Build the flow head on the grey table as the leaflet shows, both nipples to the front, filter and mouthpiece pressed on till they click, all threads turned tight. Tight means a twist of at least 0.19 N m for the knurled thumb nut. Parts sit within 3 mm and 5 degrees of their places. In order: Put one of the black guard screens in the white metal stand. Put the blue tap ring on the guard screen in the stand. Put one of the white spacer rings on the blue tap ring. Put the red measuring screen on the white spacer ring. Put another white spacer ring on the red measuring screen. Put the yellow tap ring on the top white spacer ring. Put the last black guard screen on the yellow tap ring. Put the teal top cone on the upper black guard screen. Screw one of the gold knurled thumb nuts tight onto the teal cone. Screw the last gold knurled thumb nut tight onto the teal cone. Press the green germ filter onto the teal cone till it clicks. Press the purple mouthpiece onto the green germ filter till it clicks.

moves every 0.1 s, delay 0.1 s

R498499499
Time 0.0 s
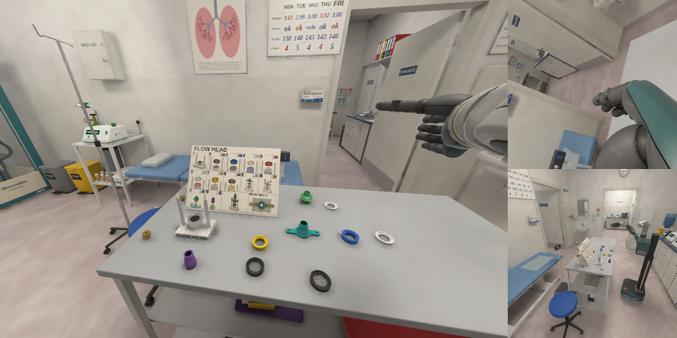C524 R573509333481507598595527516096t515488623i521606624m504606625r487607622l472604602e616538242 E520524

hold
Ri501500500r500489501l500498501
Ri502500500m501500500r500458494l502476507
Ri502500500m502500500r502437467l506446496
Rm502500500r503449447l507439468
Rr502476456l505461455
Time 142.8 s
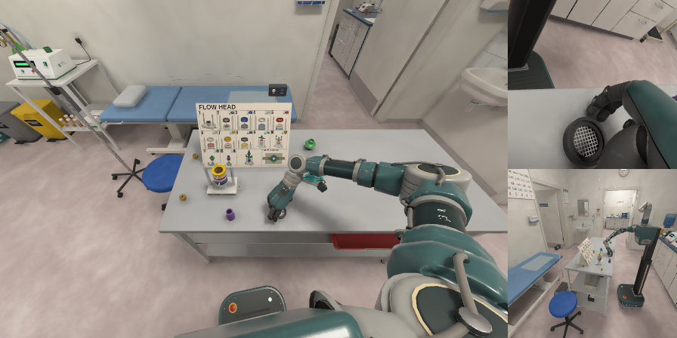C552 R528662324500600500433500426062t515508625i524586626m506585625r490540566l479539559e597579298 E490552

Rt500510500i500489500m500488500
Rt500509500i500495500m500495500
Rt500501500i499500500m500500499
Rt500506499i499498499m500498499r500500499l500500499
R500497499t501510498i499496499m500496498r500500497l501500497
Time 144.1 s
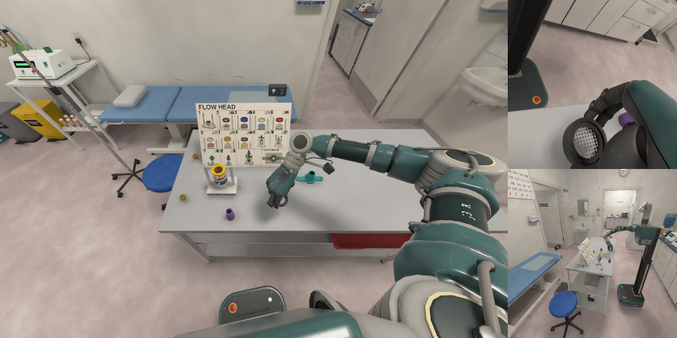C552 R522634327500600500433500426049t515513624i524578625m506578625r490540559l479540554e597567302 E490552

R444475525500499500500
R443477526500499500500r500501498l500501498e451496533
R443477526e448494530
R443477526e445491527
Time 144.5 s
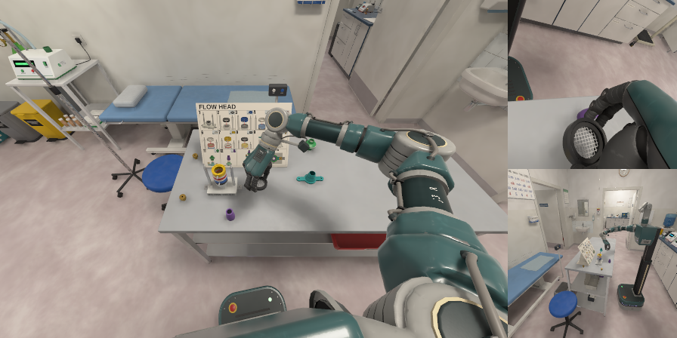C552 R501623338500600500434500425049t515513624i524578625m506578625r490541557l478541552e577566315 E490552

R443478526r499501499e442492523
R444480526501499500500e438493519
R445488525e437495513
R450499522e440499507
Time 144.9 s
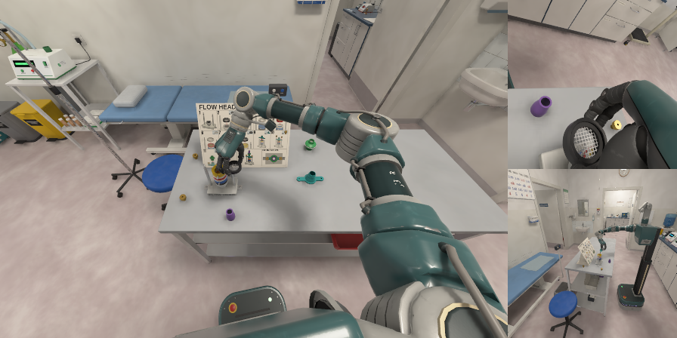C552 R478615349500600499435500424049t515513624i524578625m506578625r490542556l478541551e552563323 E490552

R467512514e456505503
R485520506e478511499
R497519501e491510499
R499511500
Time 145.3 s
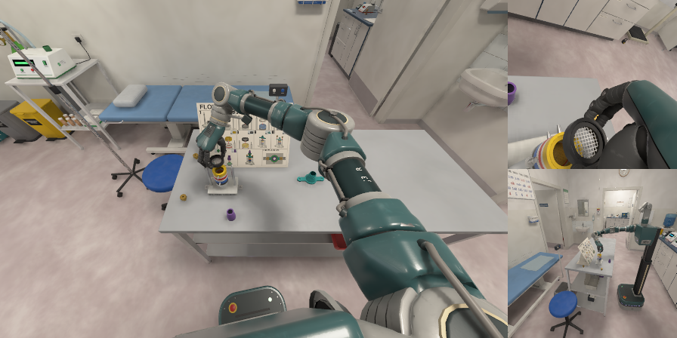C552 R467620354500600499435500424049t515513624i524578625m506578625r490542556l478541551e541565324 E490552

hold
hold
hold
hold
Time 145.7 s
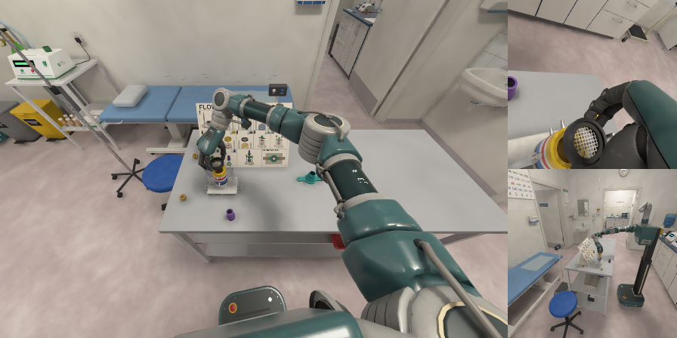C552 R466622355500600500435500424049t515513624i524578625m506578625r490542556l478541551e541566324 E490552

R501503498
R501507499
R501510499
R500511499
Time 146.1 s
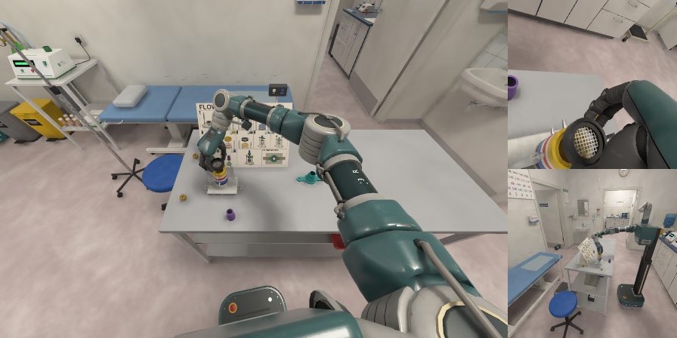C552 R466624355500600500435500424049t515513624i524578625m506578625r490542556l478541551e541567324 E490552

R499511498
R499510498
R499508498
R499507499
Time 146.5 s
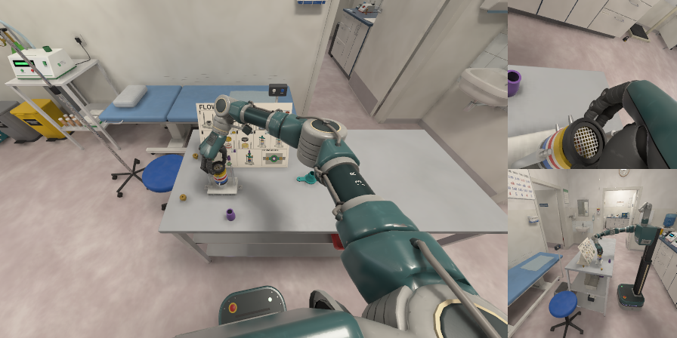C552 R467628355500600500435500424049t515513624i524578625m506578625r490542556l478541551e540569323 E490552

R499505499
R500504499
hold
hold
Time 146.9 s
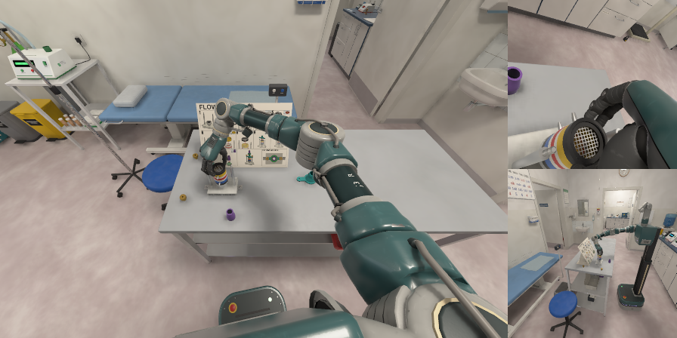C552 R466630355500600500435500424049t515513624i524577625m506577625r490542556l478541551e540570323 E490552

hold
Rt500506500i500497500m500497500
R500500498t500499500i500499500m500499500
Ri500501500m500501500
Rt500499500i500502500m500502500
R499500499t500499500i500503500m500503500
Rt500498500i500503500m500503500
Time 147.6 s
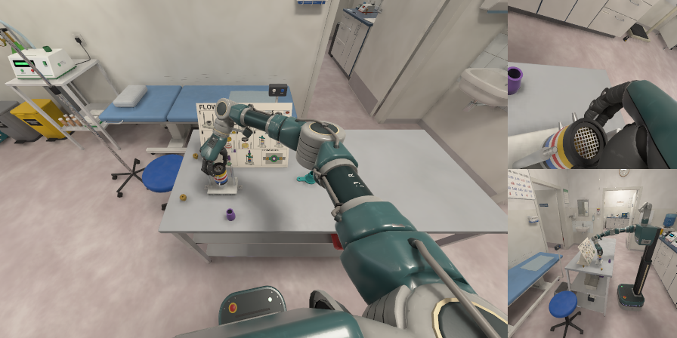C552 R467630355500600500435500424053t515511624i524579625m506579625r490542556l478541551e540570323 E490552

Rt500496500i500506500m500505500r500500503l500500502
Rt500497500r500499503l500499503
Rt500499500m500503500r500498507l501498506
R500497499t500499500i500502500m500503500
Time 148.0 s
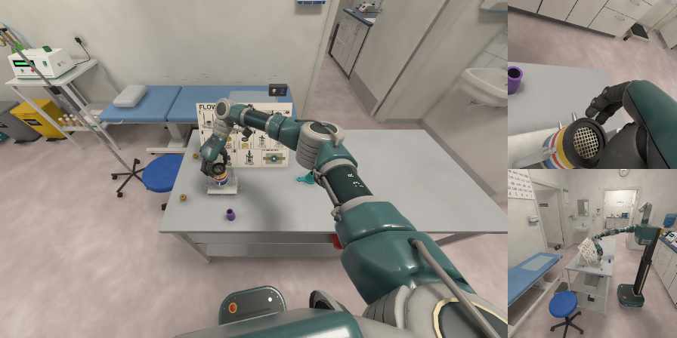C552 R466630355500600500435500424061t515508624i524585625m506584625r490541559l478541553e540570323 E490552

R500487498t500497500i500504500m500505500l500500503
R499475498r500500502l500500502e501485503
R499464498r500500502l500500502
R499459498r500500502
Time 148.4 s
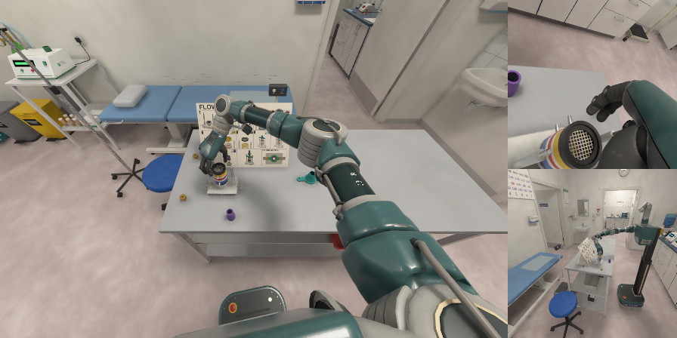C552 R466623355500600500435500424068t515506624i524589625m507589625r490540564l478540558e541565324 E490552

R500462498r500500502
R500470499l501500501
R500484499
R499494499
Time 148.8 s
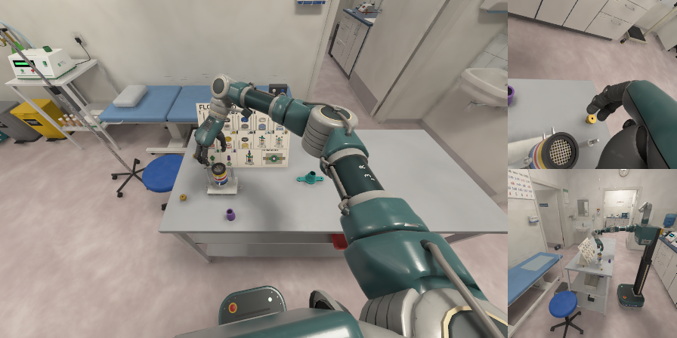C552 R467609355500600500435500424069t515505624i524589625m507589625r490540566l479539559e542560325 E490552

hold
hold
R499500498t500499500i499501500m500499500
Rt500496500i497505500m499488498
Rt501490500i495511500m498469483
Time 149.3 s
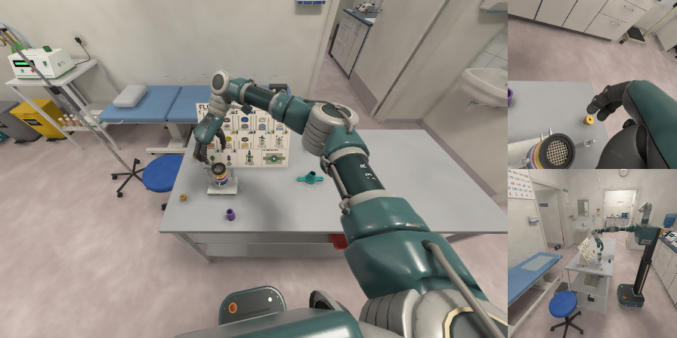C552 R467609355500600500435500424069t514505624i524590625m507589625r490540566l479539560e542560324 E490552

Rt501486499i494514499m499458461
Rt500487498i494511498m501469455
hold
hold
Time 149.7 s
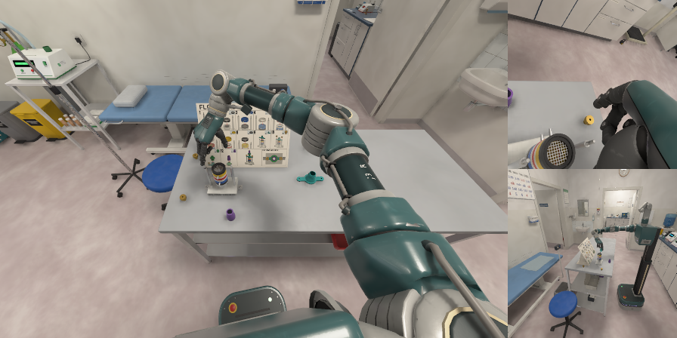C552 R467609355500600500435500424070t515490623i516605624m506545582r490540566l479539560e542560324 E490552

Rt500499500m500500496
Rm500500498
hold
R506502498499496499500t500511502i500495502
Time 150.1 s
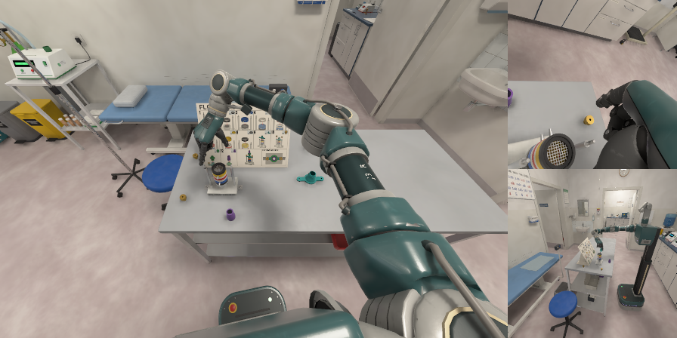C552 R466609355500600500435500424072t515488623i515606624m506544575r490540566l479539560e542560324 E490552

R519507498497488496500t500516502i500489502
R533514499495479492500t500515501i500489502e487501499
R546520499494471488500t500509500i500488500e483502499
R553522498494466485500t500499500i500498500e484503498
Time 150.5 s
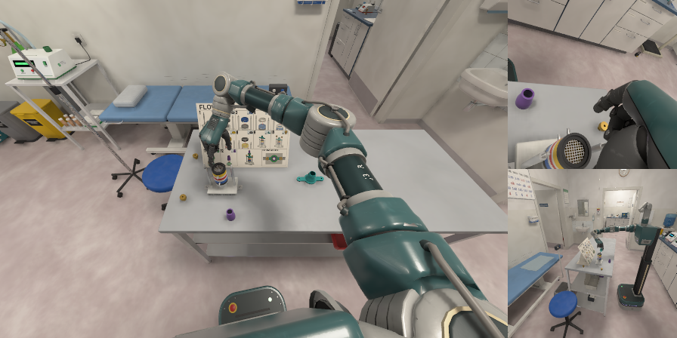C552 R477613355507600496452500413050t515504625i515595626m506544575r490540566l479539560e539561324 E490552

R556523497495465484500t500505500i500493500m500500498r500500498l500500499e491504498
R556522496498465483500t500502500i500498500m500500499r501500500l500499500e498498501
R556523495500464483500t500502499m500500501r500500501e507491501
R557523495502464483500t500499500m500500501r500500501e510481502
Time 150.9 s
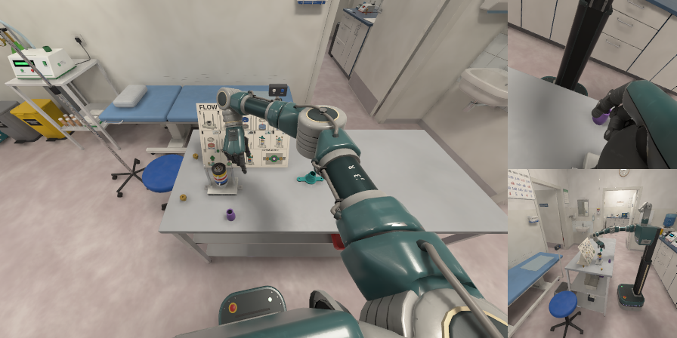C552 R500623354530595500499501400044t515507625i515588626m506544573r490540566l479539559e539560324 E490552

R558523495503464483500t500505500i500495500m500500499r500500499l500501499e516478500
R559523494505465484500t500501500i499500500m500500499r500500499l500501500e522483500
R559524493507465485500t500505500i500496500l500500499e528489498
R560524494509464486500t500497500i500502500m500500501r500500501l500500501e536495496
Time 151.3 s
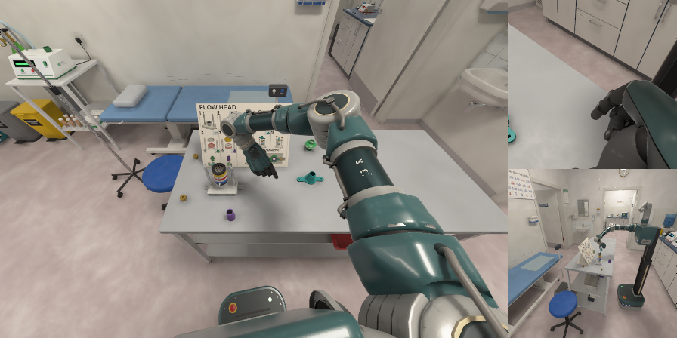C552 R525632353545586525548500412041t515509625i515586626m506544573r490540565l479539559e549553324 E490552

R560524494511464488500
R560524494512465489500
R560524493513465491500
R552521494512470494500
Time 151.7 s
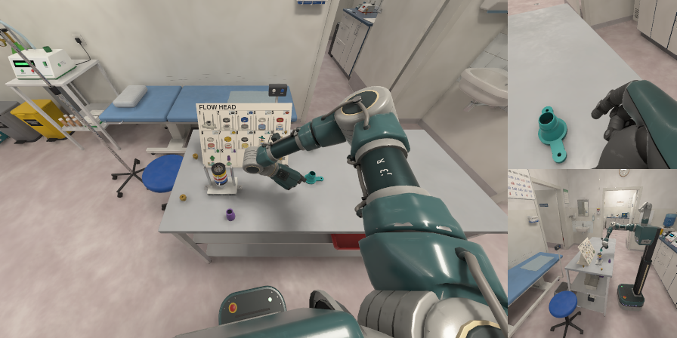C552 R549642353538572559584500446044t515506625i515587626m506544574r490540566l478539560e564552322 E490552

R538515494509477497500
R523509496506485498500
R512505497504492499500e544531479
R505502498502497499500e538528481
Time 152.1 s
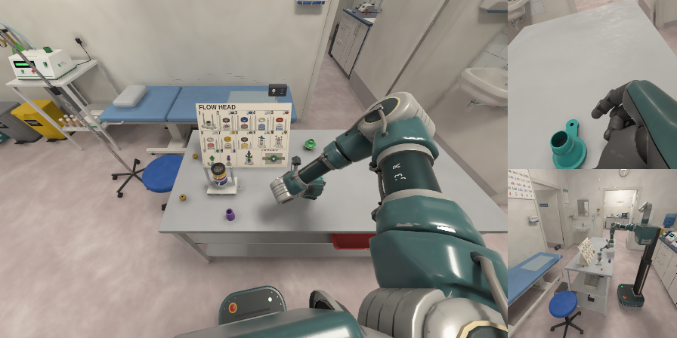C552 R563647352521563575596500474044t515506625i515588626m506544574r490540566l478539560e577557317 E490552

Re516513491
R498499500501499500500
hold
R499499499
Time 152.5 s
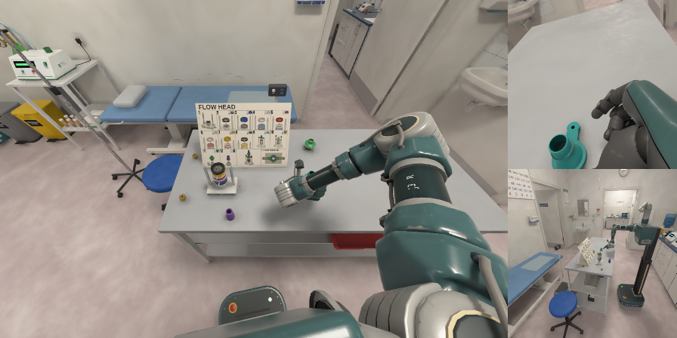C552 R564647352520562576597500475044t515506625i515588626m506544574r490540566l478539560e581560314 E490552

R502501502t500504500i500496500e505503497
R503504509t500510500i500491500e507509495
R504507515500499500500t500499500i500501500e506512495
R504509518t500504500i500496500m500500499r500500499l500500499e505514495
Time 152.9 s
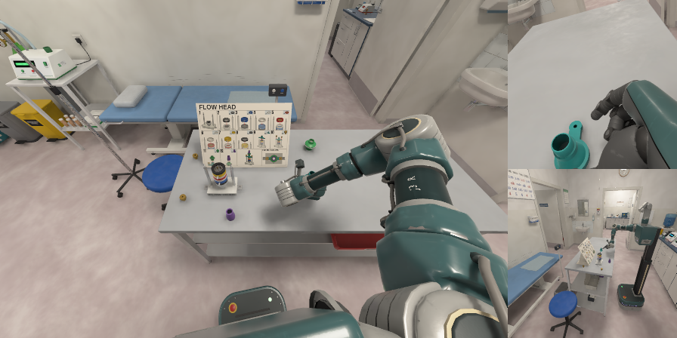C552 R565649355520562576597500475036t515512625i515582626m506544574r490540566l478539560e583563313 E490552

R504509517t500499500i500498500m500499500l501500500e504511496
R504508515t500502499i500498499m500500501e499509499
R503506513t500503500i500496500m500500501e498506500
R501505509t500504500
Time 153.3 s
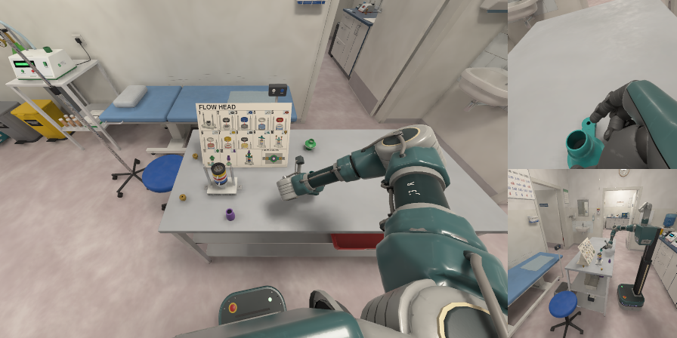C552 R567653362519562576597500476035t515512624i515581625m506543575r490540566l479539560e583567312 E490552

R500502504t500501500i500499500
Rt500506499i500494499m500500499l500500499
R499499499t500501500i500499500l499500500
Rt500503500i500496500
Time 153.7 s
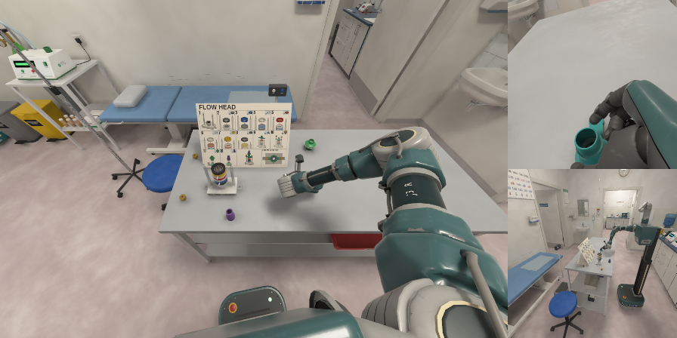C552 R567654364519562576597500476028t515516624i515576625m506544574r490540566l479539559e583567312 E490552

Rt500499500i500502500r500500501
Rt500505500i500495500l501500500
R500500498t500510500i500490500l501500500e502504498
Rt500512500i500488500e504504497
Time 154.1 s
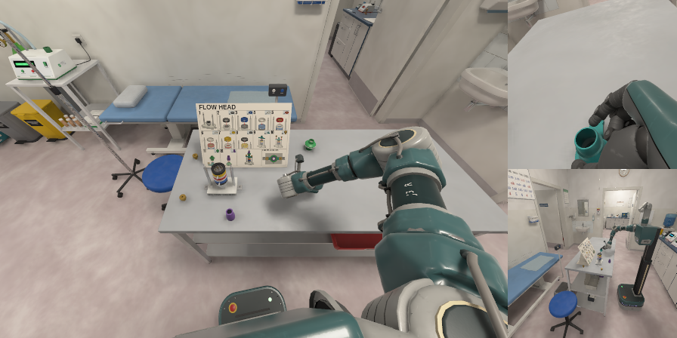C552 R567654364519562576597500476021t515521624i515572626m506543574r490540566l479539560e583568312 E490552

R501500498t500511500i500489500m500500501
Rt500503500i500499500
R499500499t500505499i501493498m500500499r500500499l500500499
Rt501512496i502487495m500500497r500500497l500500497
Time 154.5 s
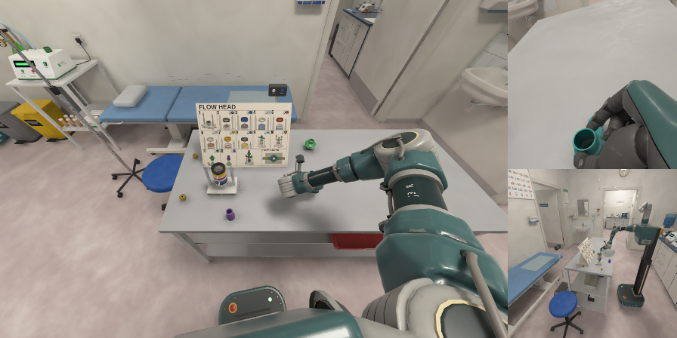C552 R568654364519562576597500476014t515526625i515567626m506543574r490540566l479539559e584568312 E490552

R499492499t501516495i502482494
R499476499i502484495m500500497r500500497
R499461499t502518495i503483495m500500497r500500497l501501498
R499451499m500500497r500500497l501501498
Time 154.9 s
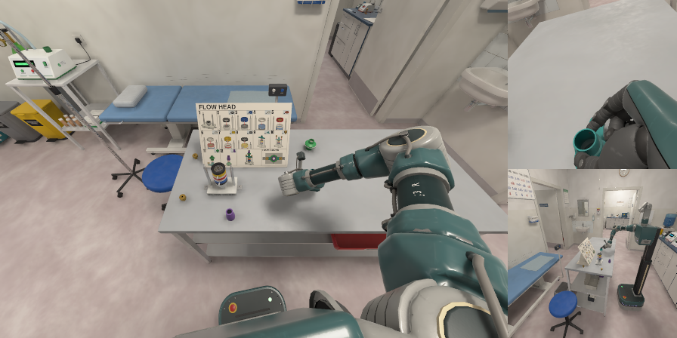C552 R567646364519562576597500476013t515526624i515565625m506544570r490540562l479540556e587563310 E490552

R497447498m500500497r500500497l501501498
R493446498m500500497r500500497l500500498
R480453495
R462463491m500500497r500501497l500500498
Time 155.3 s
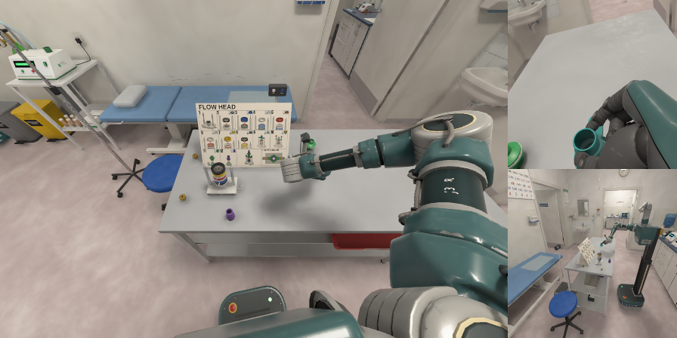C552 R564625363519562576597500476013t515526624i516565625m506544567r491540559l479540554e591553308 E490552

R446475487
R437485485e451492528
R434492484m500501498r499501499l500501499e434480531
R434492484e425472526
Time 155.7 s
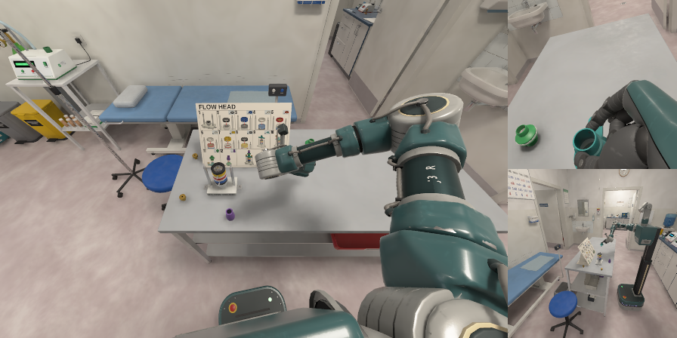C552 R540618358519562576597500476013t515526624i516565625m506544564r490541557l479541552e572548318 E490552

R434492483500501500500e420470518
R435493483r500502499l500501499e423476510
R435491484500501500500e427483503
R435493484500501500500e436497499
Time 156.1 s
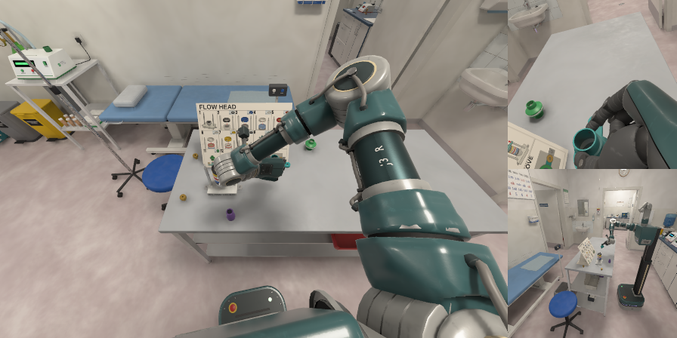C552 R514615351520561576597500475013t515526624i516565625m506545563r490543556l478542551e541538324 E490552

R434493484e443506496
R434493483
R435493483500500500500
R435493483e443504483
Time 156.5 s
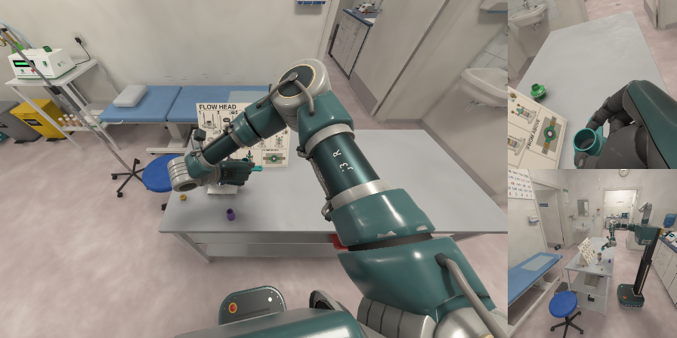C552 R487612345521561576597500474013t515526624i516565625m506545563r490543556l478542551e518542321 E490552

R444493486500500500500e448498480
R458495489e460498482
R474497493e476501488
R487498497
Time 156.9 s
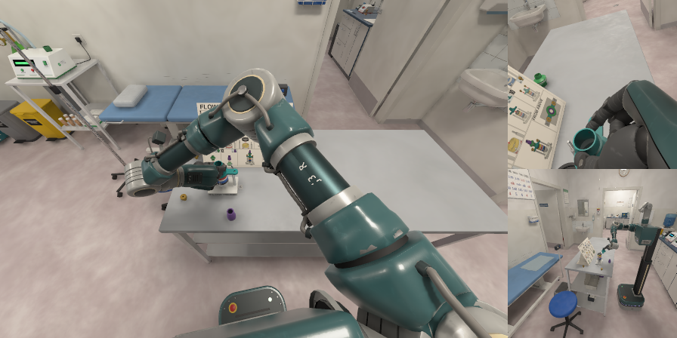C552 R469610341521561576596500473013t515526624i516565625m506545563r490543556l478542551e502541314 E490552

R495499498
hold
hold
hold
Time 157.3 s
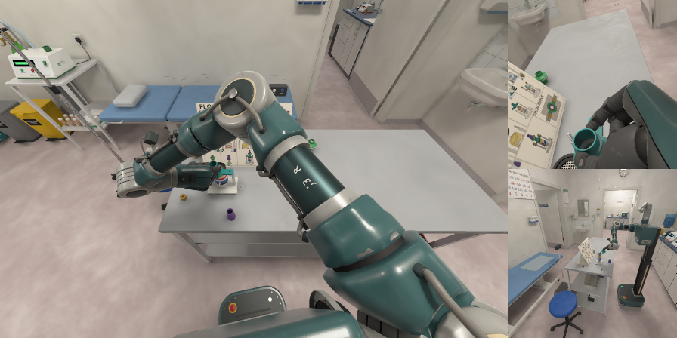C552 R467609341521562576596500474013t515526624i516565625m506545563r490543556l478542551e500541313 E490552

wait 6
R501499499
hold
hold
hold
R500501508
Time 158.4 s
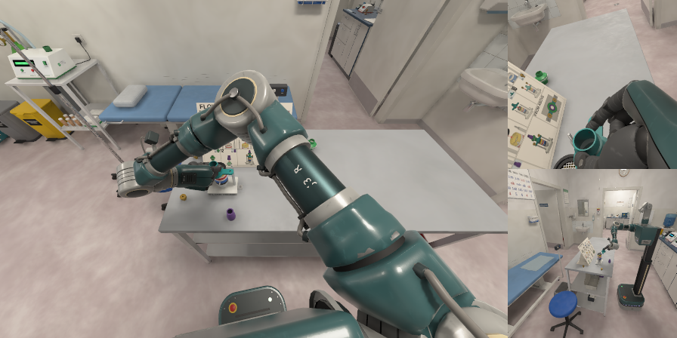C552 R467609341521562576597500474013t515526624i516565625m506545563r490543556l478542551e500541314 E490552

R499502517e503508503
R499503523e504512504
R500503523e504513504
R500503519e503512503
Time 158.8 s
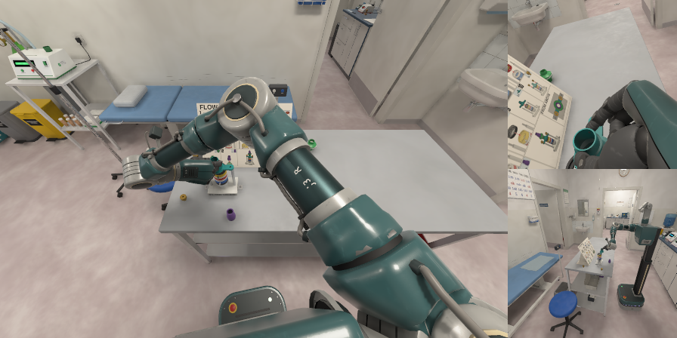C552 R467611349521562576596500474013t515526624i516565625m506545563r490543556l478542551e502545315 E490552

R500503514e502510502
R500503508e499508501
R500502505e500507501
hold
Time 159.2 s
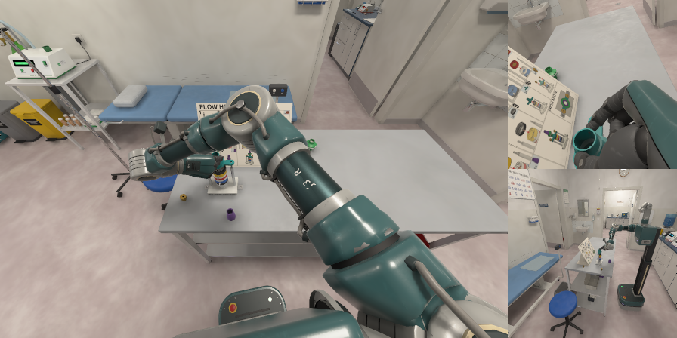C552 R467612354521562576596500474013t515526624i516565625m506545563r490543556l478542551e502548315 E490552

hold
hold
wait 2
R500501499t503518495i502483495
R500503499
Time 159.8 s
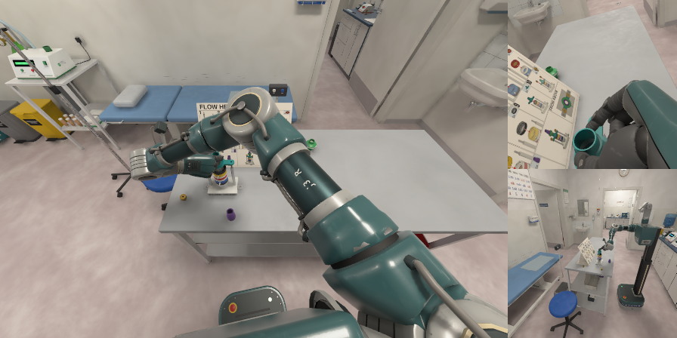C552 R467612354521562576596500474013t515526624i516565625m506545563r490543556l478542551e502549315 E490552

R500504499
R500505499
R500505498
R500506498
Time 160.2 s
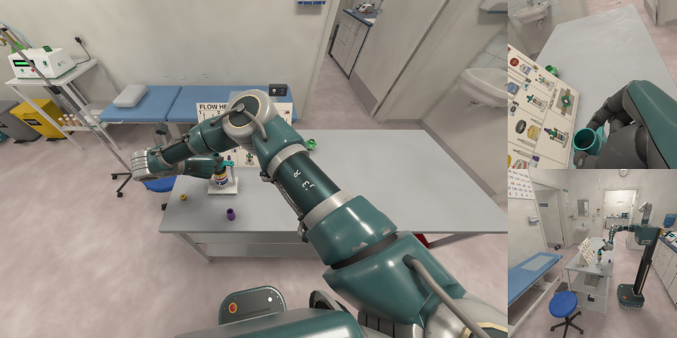C552 R467614354521561576596500474013t517527624i515566626m506545563r490543556l478542551e502550315 E490552

R500507498e500510501
R499499499t499516495
Re499496499
hold
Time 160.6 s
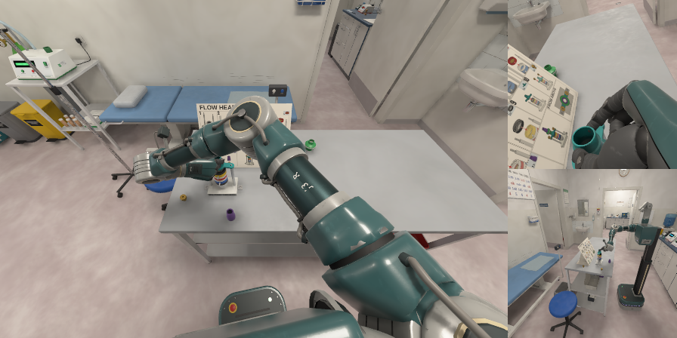C552 R467615354521562576597500474012t518528624i515566626m506545563r490543556l478542551e502552316 E490552

hold
hold
Rt499515496i503481494
hold
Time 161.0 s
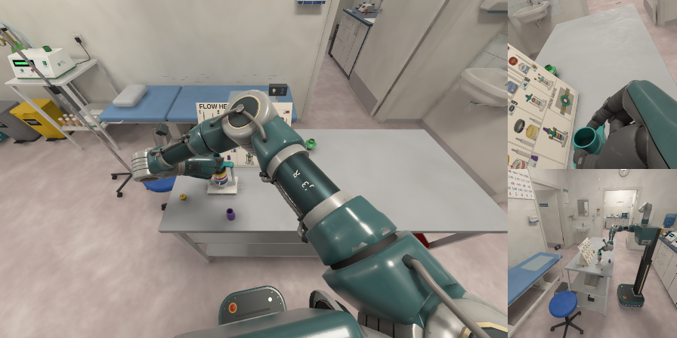C552 R467614354521562576596500474012t517528624i515567626m506545563r490543556l478542551e502550315 E490552

R499498498
R499496498
R500496500
R502498501
